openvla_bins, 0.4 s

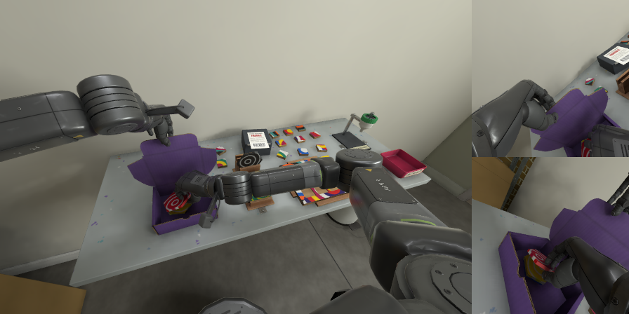R -162 131 566, -37 55 75, -83 -56 1, 14, tips 15 31 125, 21 60 126, 4 60 125, -13 55 122, -27 56 109. L -189 -51 486, -4 57 82, 11 82 -56, 10, tips 15 -34 124, 21 -58 126, 4 -60 125, -12 -59 122, -28 -60 109. Base. Camera 546, 2 -73 -69

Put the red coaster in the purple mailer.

138 138 131 119 140 115 100 128 121 128 128 135 128 128 135 128 129 142 129 127 140 128 128 130 130 134 127 129 0 128 124 128 128 131 128 128 133 128 128 133 128 129 132 128 128 128 128
